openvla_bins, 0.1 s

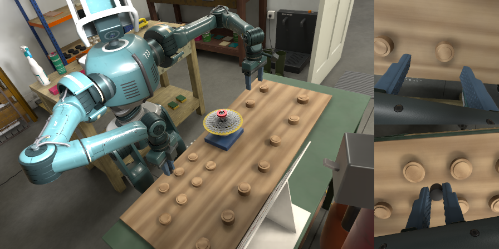R -62 155 895, 18 74 64, 49 -63 60, 18. L 295 -183 1131, 18 74 64, -72 54 -43, 71. Base. Camera 774, -17 -74 -65

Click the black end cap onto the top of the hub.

140 113 132 128 128 128 22 128 128 128 128 128 128 165 128 128 128
